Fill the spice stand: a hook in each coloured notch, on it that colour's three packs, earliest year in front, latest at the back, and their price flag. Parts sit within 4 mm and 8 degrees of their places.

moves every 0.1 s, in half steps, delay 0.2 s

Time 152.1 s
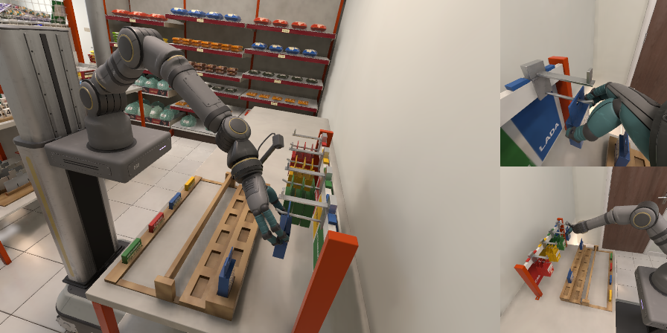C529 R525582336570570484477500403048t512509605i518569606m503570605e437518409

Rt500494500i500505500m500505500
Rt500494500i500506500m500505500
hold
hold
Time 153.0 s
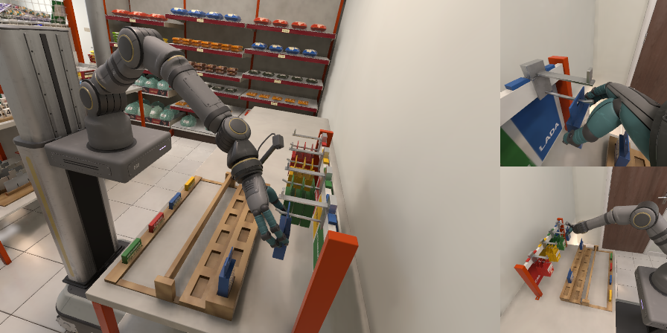C529 R524582336570570484477500403061t512502605i518576606m503576605e437518409

R431486551
R448500584
R470516609
R490528628
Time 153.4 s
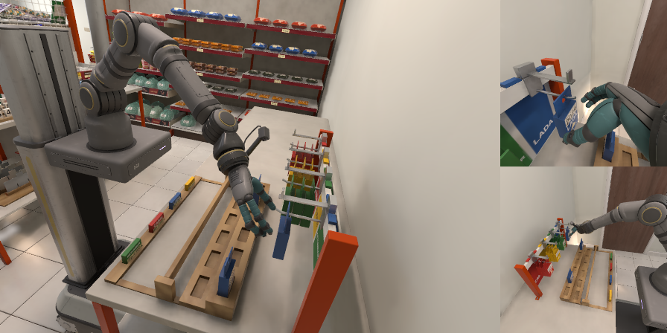C529 R515580343570570483477500403061t512502605i518576606m503576605e432509416

R500534636501500503500
R503534640
R505536640
R505536640
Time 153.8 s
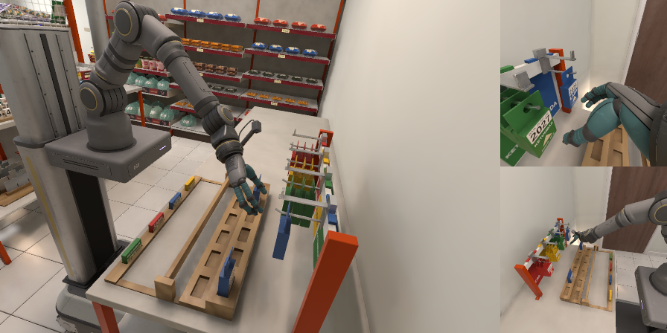C529 R515585363569570484477500403061t512502605i518576606m503576605e431506424

R506536641
R505536640
R505536639
R505534634
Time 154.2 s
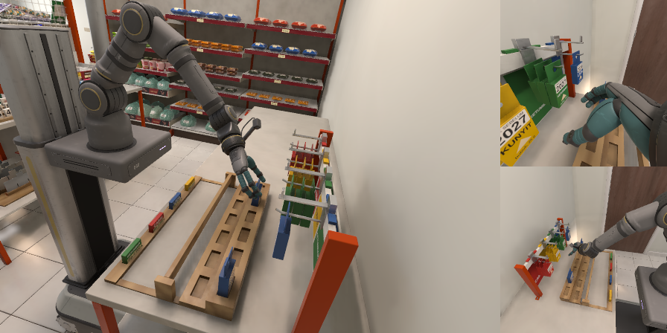C529 R516590385569570484477500403061t512502605i518576606m503576605e432505430

R504532625
R503526603501500503500
R503520577
R501512546
